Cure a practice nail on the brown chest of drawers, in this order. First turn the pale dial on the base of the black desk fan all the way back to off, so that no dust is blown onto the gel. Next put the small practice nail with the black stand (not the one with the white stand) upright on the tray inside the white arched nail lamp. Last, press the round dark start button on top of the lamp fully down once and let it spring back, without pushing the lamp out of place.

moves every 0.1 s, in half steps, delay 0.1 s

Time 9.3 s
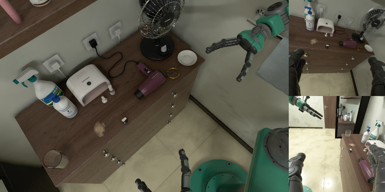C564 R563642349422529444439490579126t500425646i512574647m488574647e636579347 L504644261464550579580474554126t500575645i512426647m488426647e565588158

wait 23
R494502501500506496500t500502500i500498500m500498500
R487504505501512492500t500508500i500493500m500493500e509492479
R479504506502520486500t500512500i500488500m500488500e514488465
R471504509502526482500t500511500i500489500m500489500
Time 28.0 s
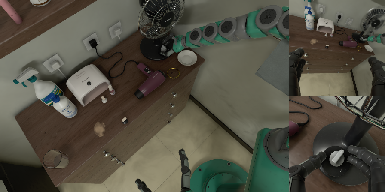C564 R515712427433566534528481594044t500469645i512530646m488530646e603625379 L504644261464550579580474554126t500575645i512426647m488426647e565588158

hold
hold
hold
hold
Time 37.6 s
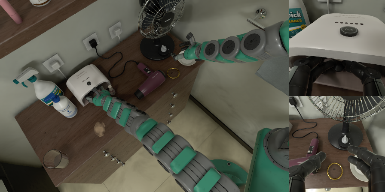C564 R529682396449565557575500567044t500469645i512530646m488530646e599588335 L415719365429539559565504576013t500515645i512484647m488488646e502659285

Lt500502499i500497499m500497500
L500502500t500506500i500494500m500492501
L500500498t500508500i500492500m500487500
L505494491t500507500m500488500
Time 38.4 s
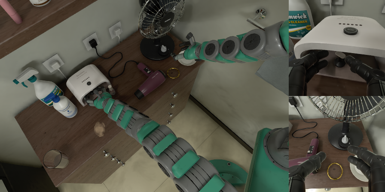C564 R529682396449565557575500567044t500469645i512530646m488530646e599588335 L419716358429538559565503576033t500525645i512476647m488475646e505652280

L529476445
L522482454
L516486468
L508496485
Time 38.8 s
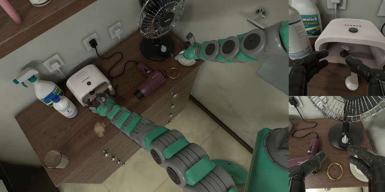C564 R529682396449565557575500567044t500469645i512530646m488530646e599588335 L424712348429539559565503576033t500526645i512475647m488475646e511644276

L502496498
hold
L500498500
hold
hold
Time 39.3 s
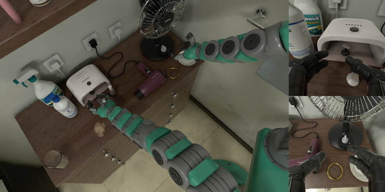C564 R529682396449565557575500567044t500469645i512530646m488530646e599588335 L424711347429539559565503576033t500526645i512475647m488475646e511643275

Le505508495
hold
Le505510493
R500500500 L500492500t500496500i500505500m500504500
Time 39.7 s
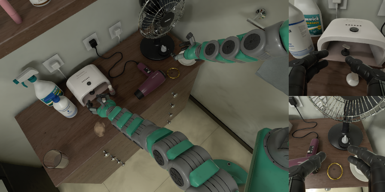C564 R529682396449565557575500566044t500469645i512530646m488530646e599588335 L425711348429539559565503576033t500526645i512475647m488475646e512644275

L500478498498502498500
L498454500497506494500t500496500i500505500m500504500e501476474
L498430502493508491500t500496500i500505500m500504500e497464459
L496420514491510489500t500496500i500505500m500504500e484458464
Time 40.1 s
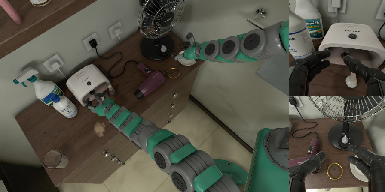C564 R529682396449565557575500567044t500469645i512530646m488530646e599588335 L424702347432542559567503574024t500521645i512481647m488479646e512639270

R500500498 L494428534490514485500t500496500i500505500m500504500e466458482
L482442550492514487500t500496500i500505500m500504500e447472502
R500500500 L480472568494512487500t500496500i500505500m500504500e441504521
L477496572493510489500t500496500i500505500m500504500e444536531
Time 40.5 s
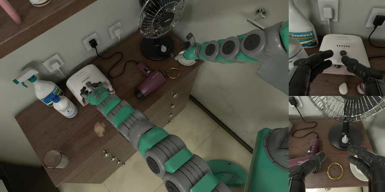C564 R529682396449565557575500567044t500469645i512530646m488530646e599588335 L422691358442553562573501568014t500516645i512486647m488484646e504634271

R500500502 L476504568495508491500t500496500i500505500m500504500e449558536
L480516550497506494500t500496500i500505500m500504500e464558532
L491528525t500496500i500505500m500504500e484542518
L497528510t500496500i500505500m500504500
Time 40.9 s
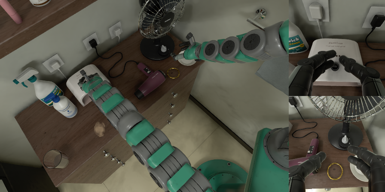C564 R529682396449565557575500566044t500469645i512530646m488530646e599588335 L418693368447558562576499565006t500512645i512491647m488488646e497642276

L500522500500500502500t500496500i500504500m500504500
L500514500t500496501m500504501
L500508500t500496500m500504500
L500506500t500501500m500501500
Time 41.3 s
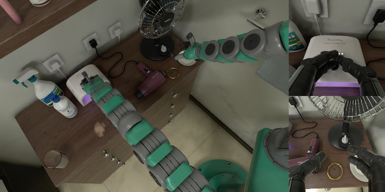C564 R529682396449565557575500566044t500469645i512530646m488530646e599588335 L418697368447557562576500565000t500507646i512495647m488493647e496646277

Lt500496498i500504498m500504498
Lt500490495i500508496m500508496
Lt500485492i500512494m500512494
Lt500489495i500509496m500509497
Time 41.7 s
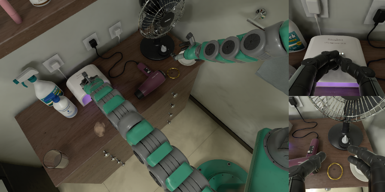C564 R529682396449565557575500567044t500469645i512530646m488530646e599588335 L418697368447557562576500565000t500504644i512497646m488496645e496646277

L500494502t500495497i500504498m500503499
L500478502t500515502i500485502m500484503
L509460491500502498500t500533503i500468503m500463503
L526446471t500544502i500463502m500458501
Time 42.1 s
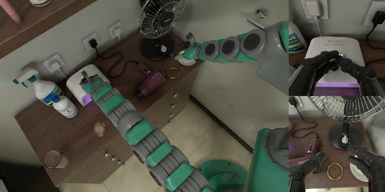C564 R529682396449565557575500566044t500469645i512530646m488530646e599588335 L419695368447557562576500565000t500509644i512493646m488491646e496645277

L540446454498500498500
L549456444i500478498m500483498
L552466438497500496500
L550470440
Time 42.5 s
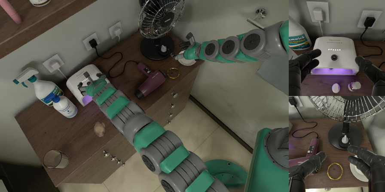C564 R529682396449565557575500567044t500469645i512530646m488530646e599588335 L428683356447558562576500565077t500548646i512455647m488453647e507626269

L547472441497500496500i500497499e557462461
L543474445
L536484456
L526490469496502498500
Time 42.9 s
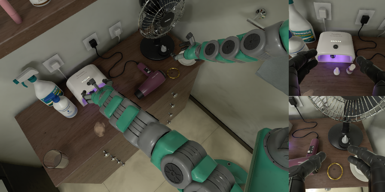C564 R529682396449565557575500567044t500469645i512530646m488530646e599588335 L437678345448559561576500565079t500549646i512452646m488452646e520620262

L514496484e517488496
hold
hold
hold
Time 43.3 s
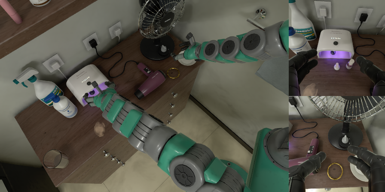C564 R529682396449565557575500567044t500469645i512530646m488530646e599588335 L439677343449560561576500565079t500549646i512452646m488452646e522619261

hold
L500500500
L502500500
hold
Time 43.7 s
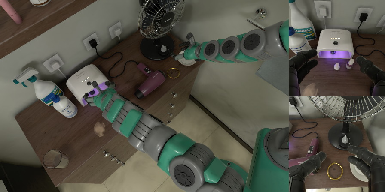C564 R529682396449565557575500566044t500469645i512530646m488530646e599588335 L439677343449560561576500564079t500549646i512452646m488452646e522618261

hold
hold
hold
hold
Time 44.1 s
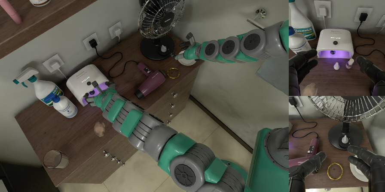C564 R529682396449565557575500566044t500469645i512530646m488530646e599588335 L439677343449560561576500564079t500549646i512452646m488452646e522618261

hold
hold
hold
hold
